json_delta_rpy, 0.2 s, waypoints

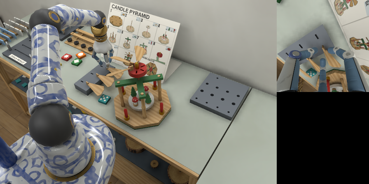R 556 323 80, 0 4 -100, 46 -89 -3, 32, tips 0 -24 146, 21 12 147, -21 12 146. Base. Camera -89 -444 879, 52 46 -72, 60 -80 -8

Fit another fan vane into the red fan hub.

{"arm": {"position": {"x": 0.1, "y": 0.1, "z": -12.3}, "rotation": {"roll": 0.1, "pitch": -0.3, "yaw": 0.5}, "grip": 0.18, "thumb": {"thumb_x": 0.0, "thumb_y": 3.9, "thumb_z": 1.0}, "index": {"index_x": -4.4, "index_y": -3.0, "index_z": 0.0}, "middle": {"middle_x": 3.5, "middle_y": -2.0, "middle_z": 1.0}}, "base": {"forward": 0.2, "left": 0.0, "turn_left": 0.0}}
